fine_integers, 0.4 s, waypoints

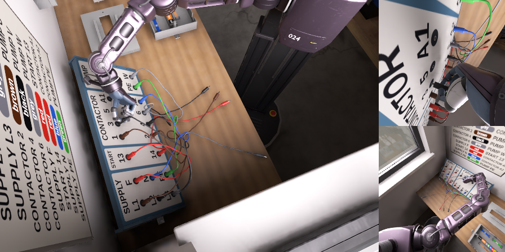R 534 -470 169, 89 26 -37, -45 53 -72, 0, tips 13 31 90, 15 49 92, 5 38 52, -8 37 47, -19 35 43. Base. Camera 750 -201 958, -33 -7 -94, -32 95 4
53394,-46980,16864,-10855,16401,-3915,39,1298,3052,8951,1512,4940,9181,515,3760,5226,-825,3659,4675,-1887,3538,4282,0,0,0

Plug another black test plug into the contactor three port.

54325,-48452,16025,-10849,16692,-4138,0,1850,5437,7205,2202,2306,6793,513,3752,5224,-828,3661,4672,-1864,3535,4292,-9,10,0
